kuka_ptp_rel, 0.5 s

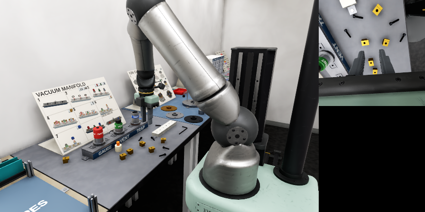R joints 68 35 -58 116 40 50 45, -141 -409 133, 0 -1 -100, 22 97 -1, 29. Torso joints 512. Base. Camera 582 109 494, -81 -50 -31, -53 85 -1

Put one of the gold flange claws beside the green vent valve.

PTP_REL {A1 -1.98, A2 2.27, A3 1.90, A4 9.18, A5 8.79, A6 -7.80, A7 8.52}
